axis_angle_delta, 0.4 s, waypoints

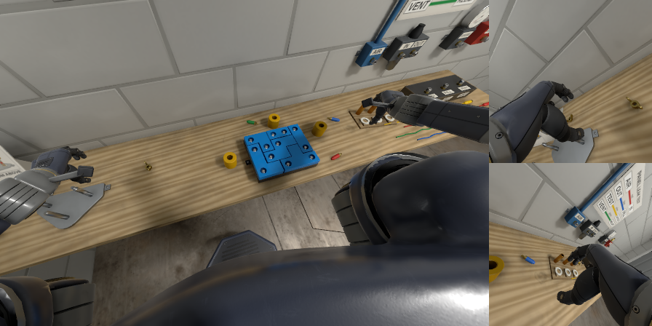R 412 -650 201, 20 -27 -94, 75 -57 33, 68, tips 15 5 125, 24 88 126, 7 88 126, -10 40 66, -22 39 59. L 480 400 199, 30 15 -94, -93 -16 -32, 67, tips 15 -6 124, 24 -87 126, 6 -88 126, -10 -40 66, -22 -39 60. Base. Head -17 60. Camera 96 -20 657, 47 -15 -87, -30 -96 0

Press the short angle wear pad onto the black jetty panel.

done
